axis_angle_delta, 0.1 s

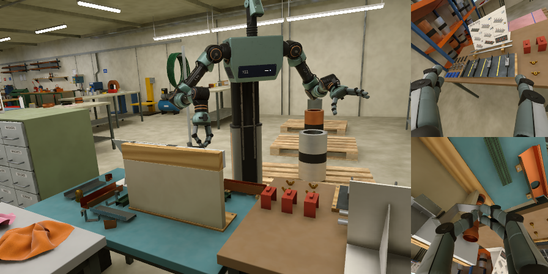R 454 -401 291, 32 -7 -95, -28 95 -17, 0, tips 0 -9 146, 12 8 146, -12 8 146. L 536 287 426, 91 -14 -39, -34 -79 -52, 126, tips 0 75 145, 12 -74 147, -12 -74 147. Base. Camera 1663 -601 614, -96 17 -23, 19 98 -6

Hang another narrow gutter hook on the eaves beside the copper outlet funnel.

right position: 2.3 -0.6 2.4; rotation: -0.22 0.04 0.97 14.0; thumb: 0.0 0.8 -0.3; index: 0.0 -0.5 -0.2; middle: 0.0 -0.3 -0.1
left position: 0.0 0.0 0.0
base: 0.0 0.0 0.0
